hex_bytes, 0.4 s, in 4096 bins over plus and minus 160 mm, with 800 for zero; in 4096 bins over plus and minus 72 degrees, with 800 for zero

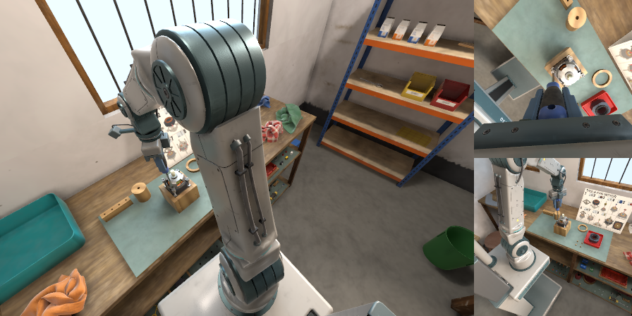R -248 482 427, 0 100 0, -25 0 97, 31. Base. Camera 781, 0 73 68, 100 0 0

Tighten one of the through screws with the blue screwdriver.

7F880A8018137F62F3CE4800800800
